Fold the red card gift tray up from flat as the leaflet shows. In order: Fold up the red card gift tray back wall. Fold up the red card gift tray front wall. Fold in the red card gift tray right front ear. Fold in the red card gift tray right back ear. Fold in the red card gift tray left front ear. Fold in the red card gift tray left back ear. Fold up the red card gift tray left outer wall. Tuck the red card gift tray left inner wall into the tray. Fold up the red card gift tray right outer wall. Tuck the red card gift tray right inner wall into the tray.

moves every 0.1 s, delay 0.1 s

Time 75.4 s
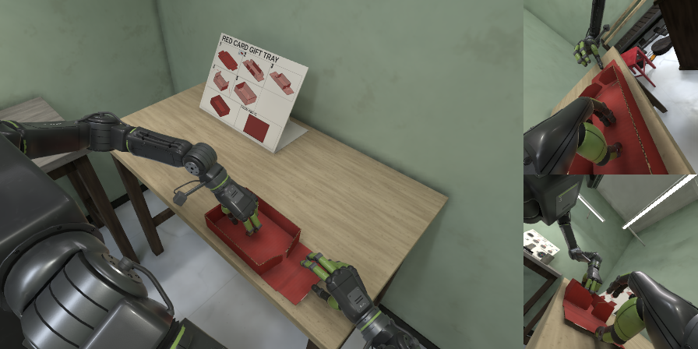C543 R531664344446548569470412538060t515505624i523580625m506581625r490541566l479539560e519626263 L490675383510599511418502558036t515479624i524428625m506428625r490460566l479461559e397625422

R495497505501500501500t502515499
Rt502516499
Rt502515499
Rt502513499 Li502487502
Rt502511500
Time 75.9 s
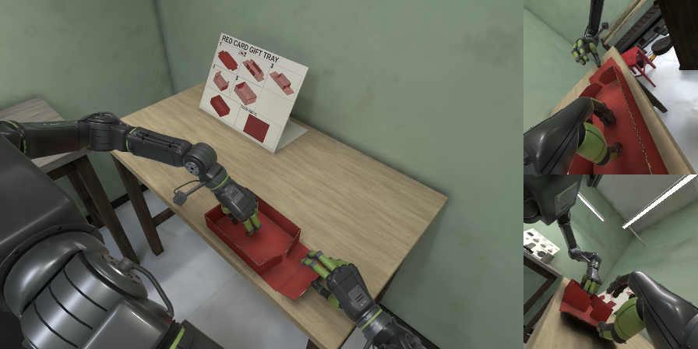C543 R531663344447549569470413538048t515517624i523580625m506581625r490541566l479539560e519625262 L490675383510599511418502558036t515479624i524428625m506428625r490460566l479461559e397625422

hold
Rt501501501 Li502487502
Rt501496501
Rt501492501 Li502488502
Rt500490501
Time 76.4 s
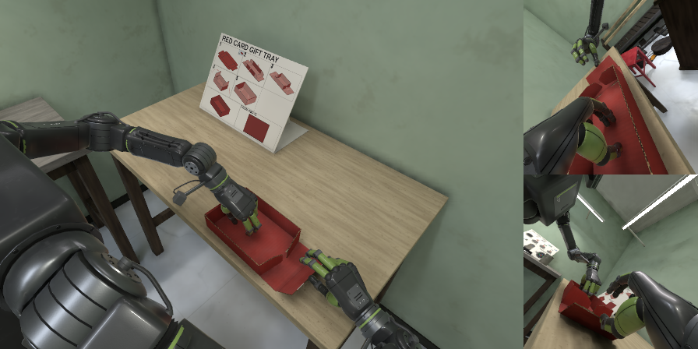C543 R531663344446548570471412537042t516524623i523580625m506581625r490541566l479539560e519625262 L490675383510599510418502558036t515479624i524428625m506428625r490460566l479461559e397625422

Rt500490501 L496515502
Rt501490501
Rt501492501
Rt501494501
Li502487502
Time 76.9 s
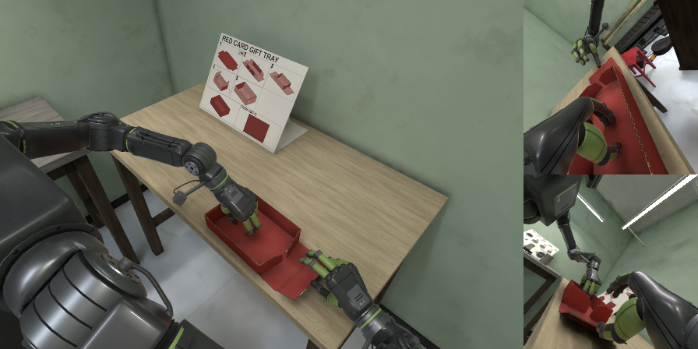C543 R531663344447548570471412538055t515510624i523580625m506581625r490541566l479539560e519625262 L490675383510599510419502558036t515479624i524428625m506428625r490460566l479461559e397625422

hold
Rt502504500
Rt502507500
Rt502509500
Rt502510500 Li503486501
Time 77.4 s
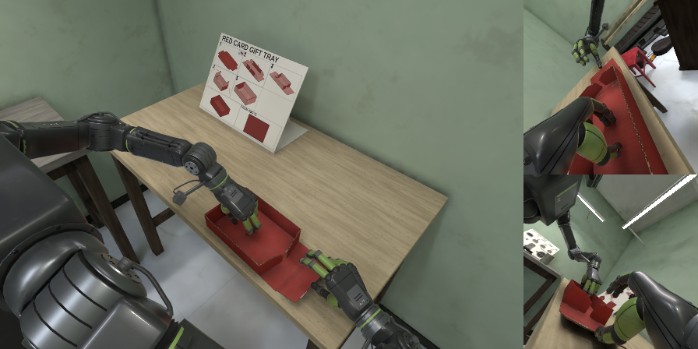C543 R531663344447548569470412538059t514507624i523580625m506581625r490541566l479539560e519625262 L490675383510599510419502558036t515479624i523428626m506428625r490460566l479461559e397625422

Rt502511500
Rt502510500
Rt502509500
hold
Rt502504501
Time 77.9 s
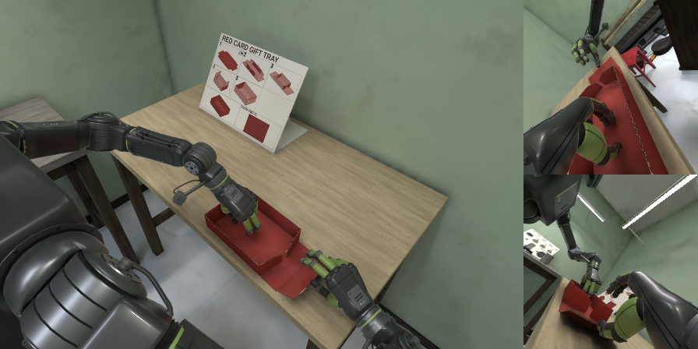C543 R531663344447548570470412538048t515517624i523580625m506581625r490541566l479539560e519625262 L490675383510599510419502558036t515479624i524428625m506428625r490460566l479461559e397625422

hold
Rt502499501
Rt502497501
R495500506500499500500t502496500
R491495511497499498500t502495500 Li502486501
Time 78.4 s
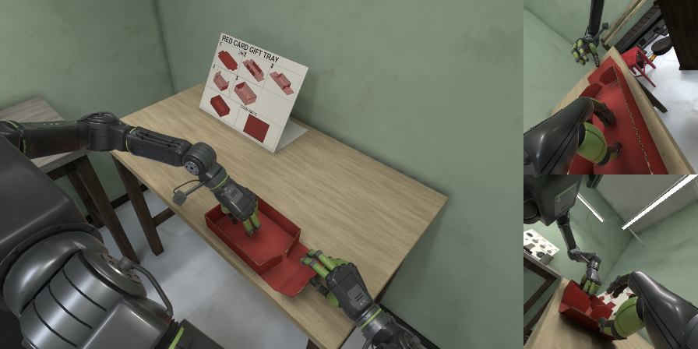C543 R531663344447548570470412538047t515519624i523580625m506581625r490541566l479539560e519625262 L490675383510599510418502558036t515479624i524428625m506428625r490460566l479461559e397625422

R486491516494500496500t501495500
R482491520492500495500t501495501e505483491
R479495522492500495500t500494501
R478500523493500495500t500491501
R480503522495500497500t500491501
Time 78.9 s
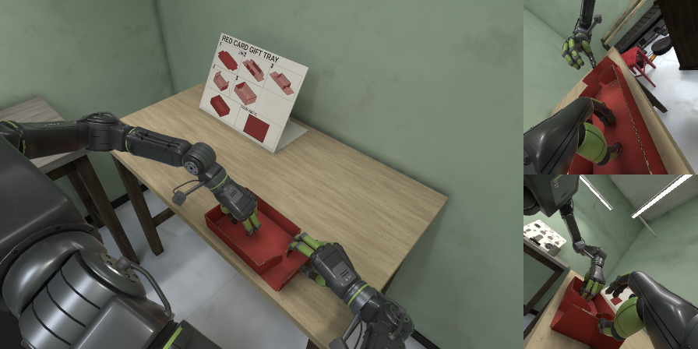C543 R524659351451561562462421548051t516515625i523580625m506581625r490541566l479539560e522617258 L490675383510599510418502558037t515479624i524426625m506428625r490460566l479461559e397625422

R484505519t500496500
R486509516
R490510512t499501500
R497507504500499499500t499503500 Li503488502
R510499490500496499500t499503500
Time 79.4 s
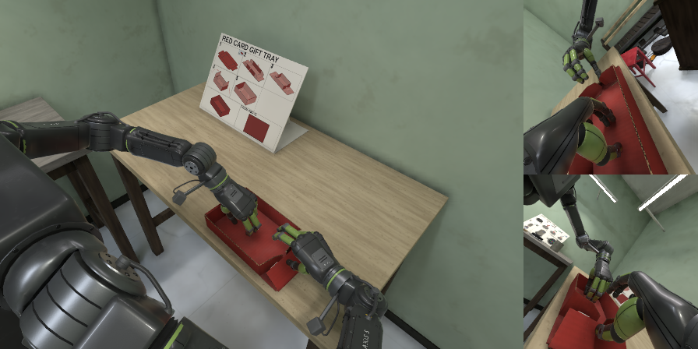C543 R516663359453564560461423551057t516509625i523580625m506581625r490541566l479539560e521620260 L490675383510599510419502558037t515479624i524427625m506428625r490460566l479461559e397625422

R520495479501493500500t499503500
R522502478501495501500 Li502488502
R515513484501498502500
R505519494
R498518502
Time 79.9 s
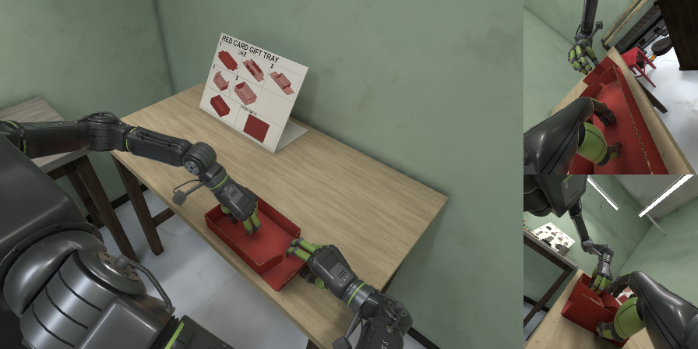C543 R525666350448563558458422547053t515513625i523580625m506581625r490541566l479539560e522622263 L490675383510599510419502558036t515479624i524428626m506428625r490460566l479461559e397625422

R492510509 Li502487501
R491503510
R494501507
Rt500498500
Rt500498499
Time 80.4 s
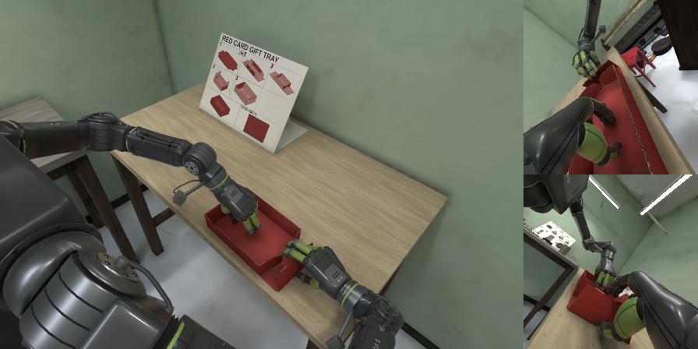C543 R522669353448563558458423547051t515515625i523580625m506581625r490541566l479539560e521624264 L490675383510599510419502558036t515479624i524428625m506428625r490460566l479461559e397625422

R497502503t500497499
R497501503502500501500t500497500
R498498502505500504500
R498495503508500507500
R497488504509500509500
